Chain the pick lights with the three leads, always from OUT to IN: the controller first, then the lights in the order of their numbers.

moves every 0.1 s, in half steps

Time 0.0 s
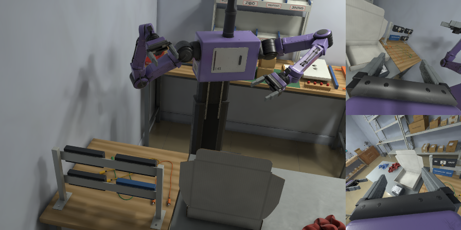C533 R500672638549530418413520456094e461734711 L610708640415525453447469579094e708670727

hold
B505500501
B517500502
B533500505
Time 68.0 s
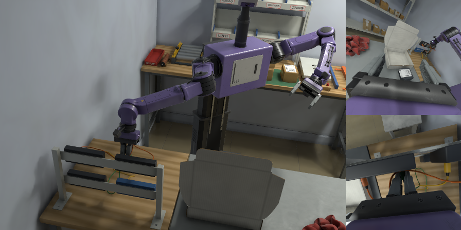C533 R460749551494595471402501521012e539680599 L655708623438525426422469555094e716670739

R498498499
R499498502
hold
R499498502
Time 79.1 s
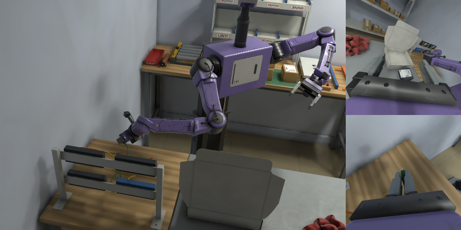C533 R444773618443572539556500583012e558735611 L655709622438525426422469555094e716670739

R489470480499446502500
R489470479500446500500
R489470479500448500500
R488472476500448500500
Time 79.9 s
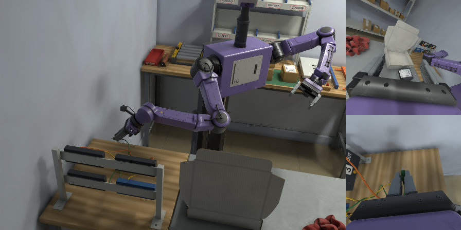C533 R441764611431572504506501600012e563735612 L655709622438525426422469555094e716670739

R490474475499446502500
R489474472500446500500
R489474472500446500500
R489476470500446500500e460520504
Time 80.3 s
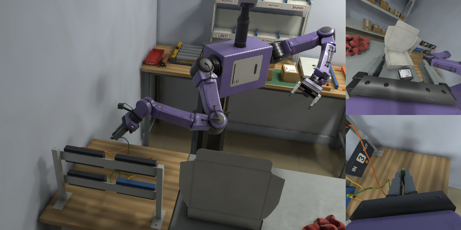C533 R440760607432572484478501598012e559737612 L655709622438525426422469555094e716670739

R490476468499446502500e455522507
R490478468499446502500
R490478466500446500500
R490480466500446500500
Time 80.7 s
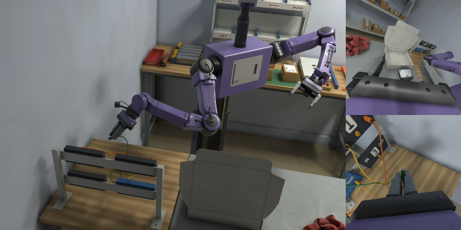C533 R438757602440572464448500586012e552740613 L655709622438525426422469555094e716670739

R491482464500446500500
R491484463500446500500
R492484461498446499500
R492486459498446499500
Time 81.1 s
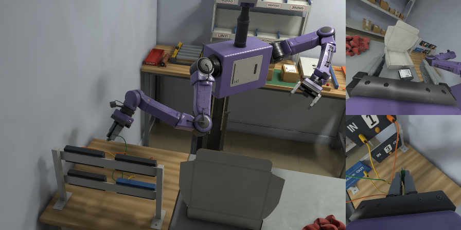C533 R437754597451572450429500570012e542742614 L655709622438525426422469555094e716670739

R492490459498446499500
R491494456499446502500
R491498454499446502500
R492502452499446502500
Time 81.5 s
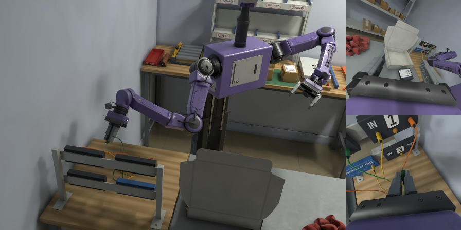C533 R435753589470572437410500543012e531744617 L655708622438525426422469555094e716670739

R494508453498448499500
R493520440498456499500
R492540421498468499500
R490566404500482500500
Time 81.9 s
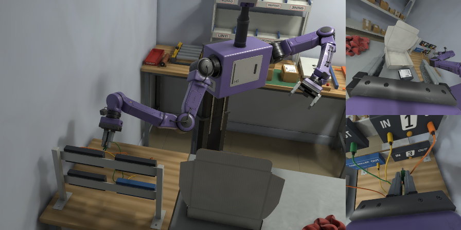C533 R434756581484571432403501523012e522744619 L655708623438525426422469555094e716670739

R493590399
R497602408
R503604426
R505590450
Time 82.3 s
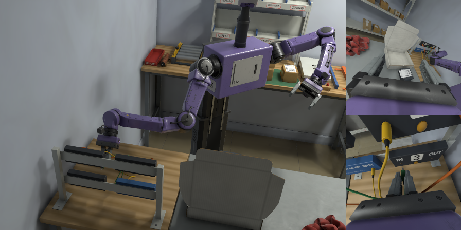C533 R433772565487572431402501519012e523740615 L655709622438525426422469555094e716670739

R506570470
R505544487
R503524495
hold
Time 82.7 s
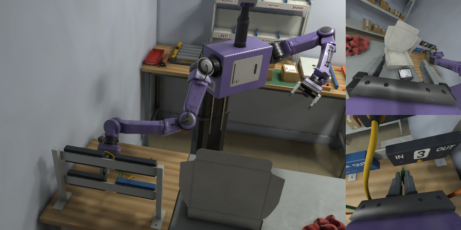C533 R434779563487571431402500519012e524740615 L655708622438525426422469555094e716670739

hold
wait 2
R498502491
R498504485
R495502478
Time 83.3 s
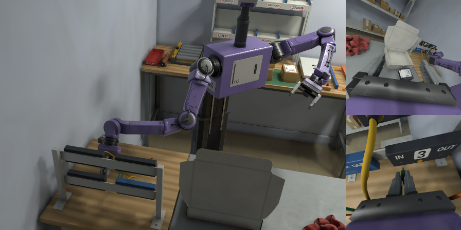C533 R434780562487572431402500519012e524739615 L655709622438525426422469555094e716670739

R495502478
R495500478
R497500481
R496500482
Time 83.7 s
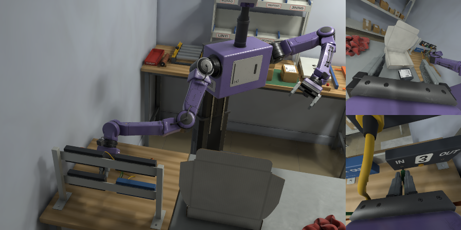C533 R433780559487571431402500519012e523738614 L655708622438525426422469555094e716670739

R498500485
R495500486
R496500484
R495502480
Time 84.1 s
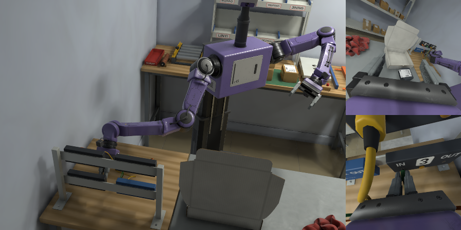C533 R433780557487572432402500519012e522737614 L655708623438525426422469555094e716670739

R495502478
R494502476
R494504474
hold
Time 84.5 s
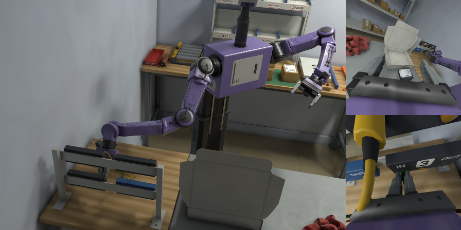C533 R433780556487573432402500519012e521736614 L655708623438525426423469555094e716670739

R497504481
hold
R496504482
R498500491 L498502493
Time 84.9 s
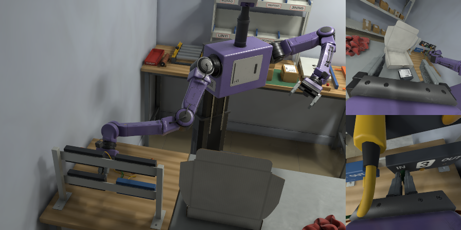C533 R433780556487573433402500519012e521736613 L655708623438525426423469555094e716670739

R501498502
R501498504
R501498504
hold
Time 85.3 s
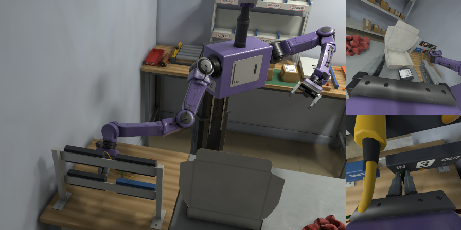C533 R433780556486572432402500520012e522737613 L655709622438525426422469555094e716670739

hold
hold
hold
R501498504500500500533 L500500500
R503498503
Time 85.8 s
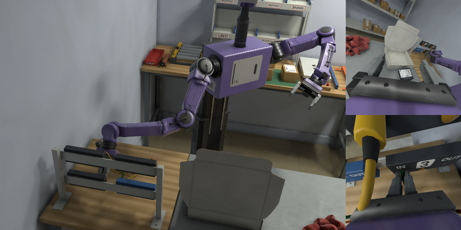C533 R433780556486572432402500520018e522737613 L655709622438525426422469555094e716670739

hold
hold
R502492509 L500500500
R504476526
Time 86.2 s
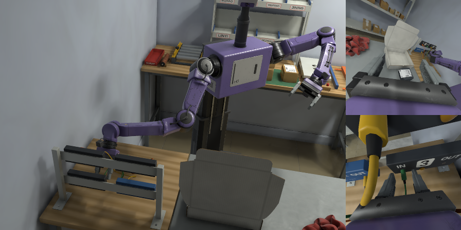C533 R433780556486572432402500520045e522737613 L655709622438525426422469555094e716670739

R509450552
R513424576
R517406591500498500500
R520394598
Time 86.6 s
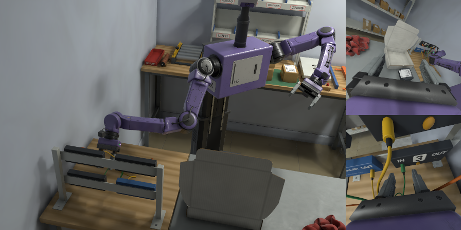C533 R435770566486572432402500520045e525740615 L655709622438525426422469555094e716670739

R520392596
R518394589
R515406578
R512422563
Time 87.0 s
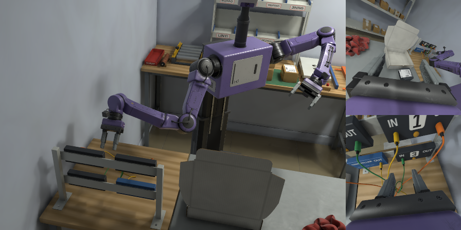C533 R437754580486572432402500519045e523745620 L655709622438525426422469555094e716670739

R509444544
hold
hold
hold
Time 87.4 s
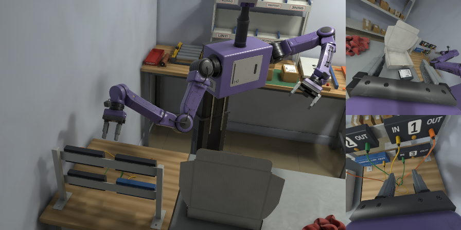C533 R438748585486572431402500519045e520747623 L655709622438525426422469555094e716670739

hold
hold
hold
hold
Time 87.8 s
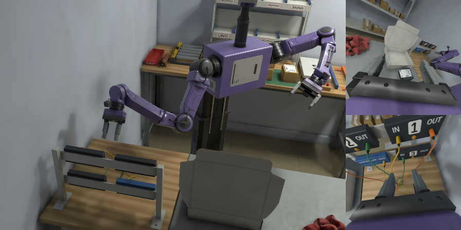C533 R438747585487572431402500519045e520747624 L655709622438525426422469555094e716670739

hold
hold
hold
hold
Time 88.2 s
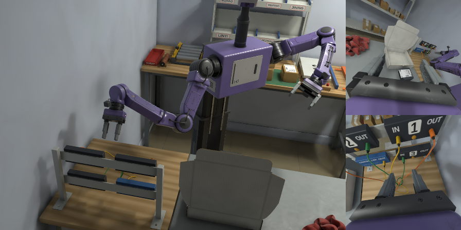C533 R438748585487572431402500519045e520747624 L655709622438525426422469555094e716670739

done
